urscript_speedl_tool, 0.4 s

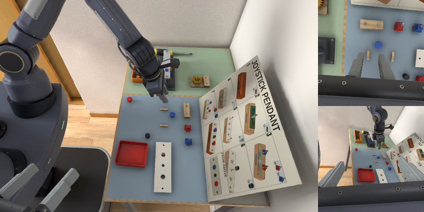R -208 402 118, 35 32 88, 89 -40 -21, 110. L 32 617 478, 37 93 -2, -5 0 -100, 30. Base. Camera 1524, 1 82 57, 100 -1 0

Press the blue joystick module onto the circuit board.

speedl(in_tool([0.000, 0.000, -0.001, 0.00, 0.00, 0.00]), a=5) # right
rq_move(0) # right
speedl(in_tool([0.094, 0.201, 0.056, 0.01, -0.01, -0.02]), a=5) # left
rq_move(186) # left
set_base([0.000, 0.000, 0.000])
